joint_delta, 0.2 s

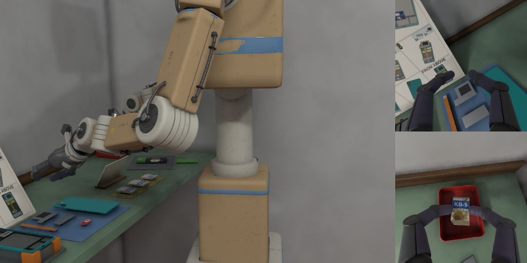R joints 25 13 16 48 -2 -40 96, 532 -496 33, 54 -23 -81, -38 -92 0, 27, tips 0 -23 131, 0 21 131. L joints 11 24 -43 92 0 -31 102, 479 134 109, 75 -35 -57, -57 -78 -26, 26, tips 0 22 146, 0 -21 146. Torso joints 695. Base. Camera -101 1196 456, 16 -97 -20, -99 -16 -3

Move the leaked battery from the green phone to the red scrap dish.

R515503498451502535496485t500519488i500471481 L500500500500500501500501i500500500 B500500500
